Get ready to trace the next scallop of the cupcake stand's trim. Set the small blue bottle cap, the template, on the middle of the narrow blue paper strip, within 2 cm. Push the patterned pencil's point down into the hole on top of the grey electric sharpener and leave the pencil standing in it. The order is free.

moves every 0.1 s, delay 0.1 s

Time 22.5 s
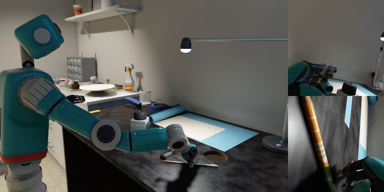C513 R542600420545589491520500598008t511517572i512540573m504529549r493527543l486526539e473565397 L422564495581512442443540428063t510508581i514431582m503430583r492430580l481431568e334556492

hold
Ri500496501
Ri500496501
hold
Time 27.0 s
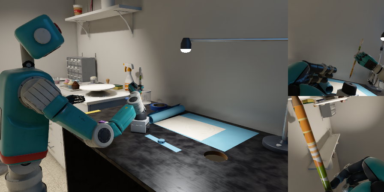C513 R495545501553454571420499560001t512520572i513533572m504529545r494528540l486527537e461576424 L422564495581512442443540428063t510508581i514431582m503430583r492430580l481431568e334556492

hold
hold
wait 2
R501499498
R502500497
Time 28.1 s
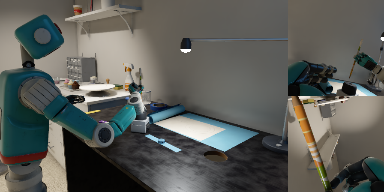C513 R496545500553453571420499560001t512520572i513533572m504529545r494528540l486527537e461576424 L422564495581512442443540428063t510508581i514431582m503430583r492430580l481431568e334556492

R497508496495500503500
R498509498497500501500
R499510499
R499510499
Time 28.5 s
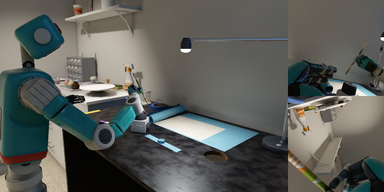C513 R495549500555460574420501560001t511520573i513533572m504529545r494528540l486527537e462576421 L422564495581512442443540428063t510508581i514431582m503430583r492430580l481431568e334556492

R499512498
R500514498
R500514498t501503499i500498500e498501500
R499513499t501503499
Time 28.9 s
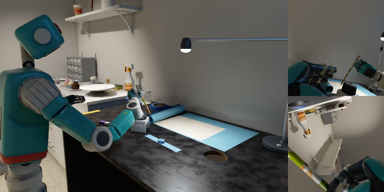C513 R495554500555460574420501560000t511523572i513531571m504529545r494528540l486527537e460578422 L422564495581512442443540428063t510508581i514431582m503430583r492430580l481431568e334556492

R500508498
hold
Rt500503499
hold
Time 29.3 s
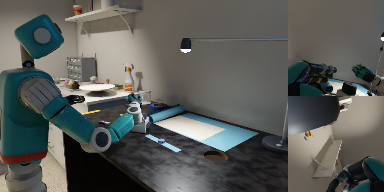C513 R495558500555460574420501560000t511524572i513531572m504529545r494528540l486527537e459579421 L422564495581512442443540428063t510508581i514431582m503430583r492430580l481431568e334556492

hold
hold
hold
Li499500500m500506500r500502500
Li498500499m500520496r500516500l501507503
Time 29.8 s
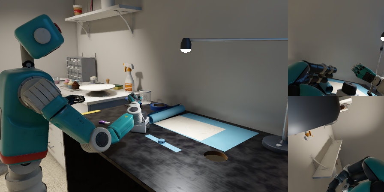C513 R495558500555460574420501560000t511524572i513531572m504529545r494528540l486527537e459579421 L422564495581512442443540428063t510508581i514431582m503430583r492430580l481431568e334556492

Lt500500499i497500499m501535483r501536489l503526503
Lt500501498i497500498m501534469r501539473l505541489
Lm500520472r501526464l503534472
Lt500501499m500507485l502517470
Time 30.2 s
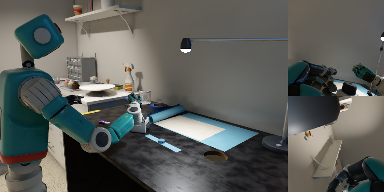C513 R495558500555460574420501560000t511524572i513531572m504529545r494528540l486527537e459579421 L422564495581512442443540428049t510507581i512433583m504464567r493464570l484457570e334556492

Lm501501494r500501488
Lr500500497
R498498497t501502499i500499499 L501499500501500501500t500497498i500504497l501500497
R494495491t500495502i499507502m500500501r500500501 L506500503502499504500t500490494i500511492m500500499
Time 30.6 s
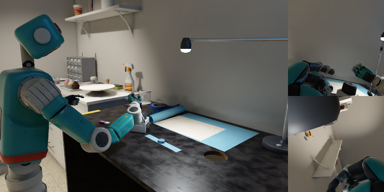C513 R495558500555460574420501560000t511524572i513531572m504529545r494528540l486527537e459579421 L422564495581512442443540428047t510508580i510431580m504471550r493473544l486474541e334556492

R491491482t500484503i498521503m500499502r500499502l500500501 L513501506503498508500t500489493i500511493
R492488471t499479502i497528502m500500504r500499502 L520503509505497512500t500489494i500510495
R494486463t499482500r500499502l500500501 L525504512507497515500t500490497i500510499
R497486457t499489498i499512498l500500501 L527504514507497516500t500491499
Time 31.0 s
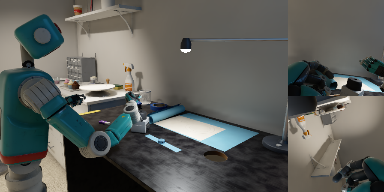C513 R492555493555461574420501560017t511512575i511549575m504528547r494527542l486527538e460580413 L428565498580523445441537429030t510497573i510443573m504471549r493473544l486474539e338557496

R499486454i500504499r500500501l500499501 L527504514507496516500
R500485453l500499501 L527503514507496516500t500497500i500504500
R500485454 L527503515507496516500
R500486454 L527503515507496516500
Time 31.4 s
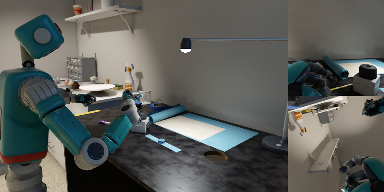C513 R491549474555461574420501560034t510501573i510561574m504529549r494526543l486526539e461579395 L440568504574547452436529429017t510488572i511451573m504471549r493473544l486474539e349558506

R500487457 L527503514507496516500t500498500i500501500
R500489466 L528503513508497517500t501494498i501505498m500500499r500500499
R500492476 L528503513508497517500t501498500i500500499m500501500r501500500
R500496488 L528504514507497516500i500499500
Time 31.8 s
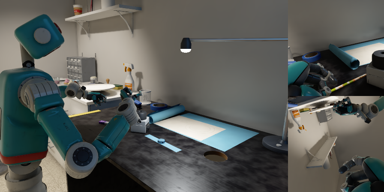C513 R491544457555461574420501560034t510501573i510561574m504529549r494527543l486526539e457576382 L451571511562569462434521428013t510486572i511454573m504471549r493473543l486474539e365561511

L528504514507496516500
L528504514507496516500
L527504514507496516500m500499500
L527505514507496516500
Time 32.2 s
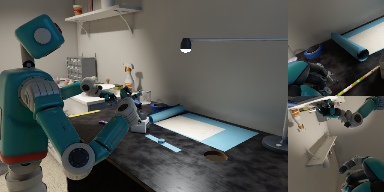C513 R492543454555461574420501560034t510501573i510561574m504529549r494527543l486526539e456576381 L464573517545585473433512426013t511485573i511453573m504472549r494473543l486474539e384561513

L528507514507496516500
L528510514507497516500
L525513513507497514500
L519514510506497511500
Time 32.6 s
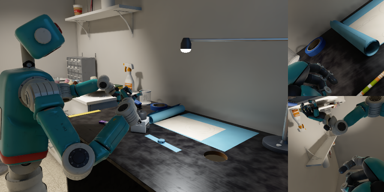C513 R492543454555461574420501560034t510501573i510561574m504529549r494527543l486526539e456576381 L477578525521597485435502424013t511486573i511453573m504471549r494473543l486474539e407554507

R498499499 L512513507504498508500
L504508503
hold
L497500500
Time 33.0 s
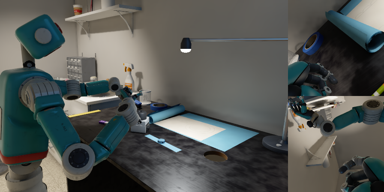C513 R492543454555461574420500560034t510501573i510561574m504529549r494527543l486526539e456576380 L482582527512599490437500422013t511486573i511453573m504471549r494473543l486474539e414551502

hold
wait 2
L497499499
R497499501 L496499498
L496499498
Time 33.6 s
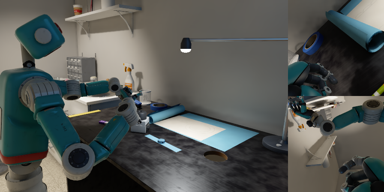C513 R492543454555461574420501560034t510501573i510561574m504529549r494527543l486526539e456576380 L482582528512599490437500422013t511486573i511453573m504471549r494473543l486474539e413551503

hold
L497499500
hold
R499501500 L497501499
R499508500e503506500 L498507499e504512496
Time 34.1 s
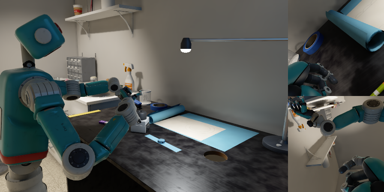C513 R491543454555461574420501560034t510501573i510561574m504529549r494527543l486526539e456576380 L481582527512599490437500422013t511486573i511453573m504471549r494473543l486474539e413552503

R499516500e504511497 L498516499e506526494
R499521500e504515496 L498522499e506532493
R498521500e504515496 L498521500500500500500e506530493
R497517500e505514496 L498516499e506528494
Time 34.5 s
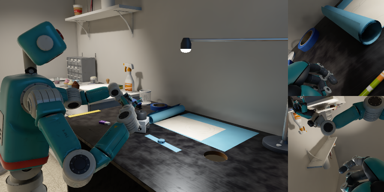C513 R492550455555461574420500560034t510501573i510561574m504529549r494527543l486526539e457580379 L481590527512599490437500422013t511486573i511453573m504471549r494473543l486474539e414561501

R498509499e506508497 L498508499e506520494
R498501499e504501498 Le505508495
hold
hold
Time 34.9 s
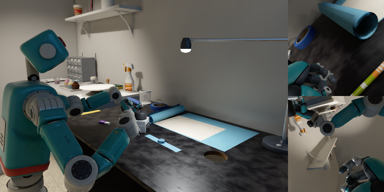C513 R491554454555460574420501560034t510501573i510561574m504529549r494527543l486526539e458584377 L482593527512599490437500422013t511486573i511453573m504471549r494473543l486474539e416570499

L497500500
hold
L498504499
L498510499
L499513500
